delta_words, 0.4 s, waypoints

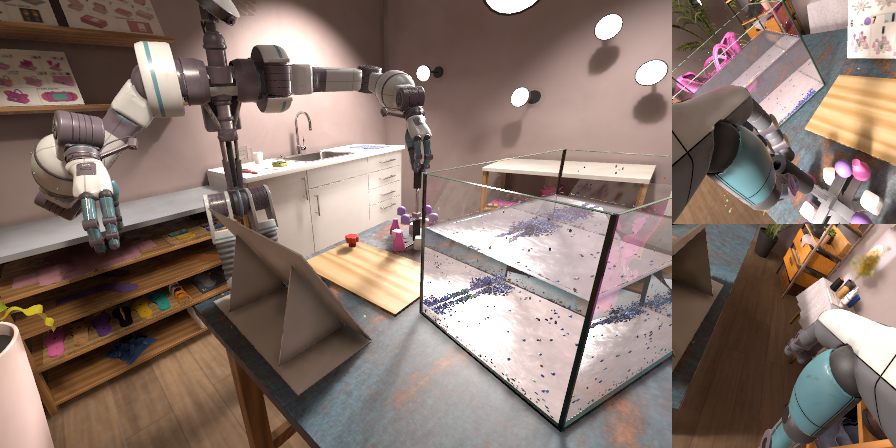R -525 218 643, 0 100 0, 47 0 -88, 119, tips 21 -14 152, 30 130 154, 6 130 155. L 265 188 1043, 1 100 -3, -15 3 99, 15, tips 22 -38 153, 31 -74 154, 6 -74 154. Camera 470, -2 34 94, 100 7 0

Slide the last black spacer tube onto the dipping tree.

R right 0t500500500i500500500m500500500 L left 2 down 5 away 10 tipnear 5 tipright 1 close 15t501485496i499510497m500506497
